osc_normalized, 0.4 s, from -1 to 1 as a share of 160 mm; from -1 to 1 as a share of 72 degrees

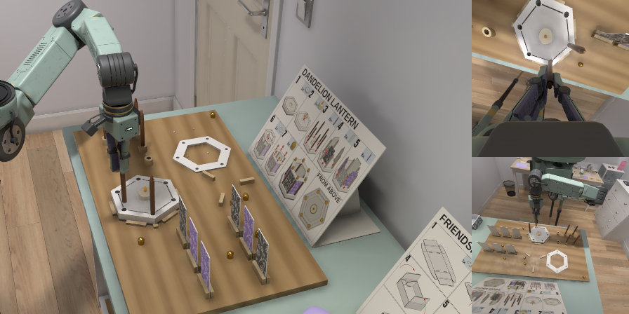R 441 -208 177, 1 0 -100, 0 -100 0, 9. Base. Camera -122 -1272 1054, 53 62 -58, 78 -62 5

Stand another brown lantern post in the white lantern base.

[-0.015, -0.009, -0.075, 0.000, 0.000, 0.000, 0.89, 0.000, 0.000, 0.000]
